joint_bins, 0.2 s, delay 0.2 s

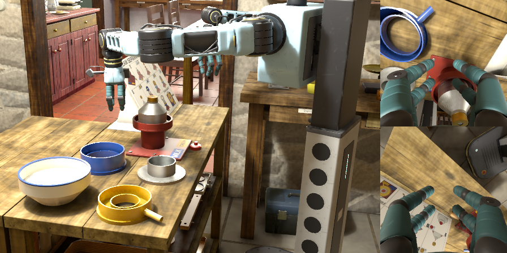R joints 80 47 -79 105 -96 95 85, 469 -180 214, 0 1 -100, -88 48 0, 29, tips 18 -23 131, 19 23 131, -19 23 131, -19 -23 131. L joints 84 52 -90 82 -89 83 -24, 540 294 173, 0 -7 -100, 60 -80 5, 29, tips 19 22 131, 19 -23 131, -19 -23 131, -19 23 131. Torso joints 691. Base. Camera -511 1436 631, 52 -79 -33, -83 -56 2

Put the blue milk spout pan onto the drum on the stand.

128 128 128 128 128 128 128 67 128 128 128 128 128 128 128 128 128 128 128 128 126 126 132 125 118 140 119 67 128 128 128 128 128 128 128 128 128 128 128 128 127 128 128 128
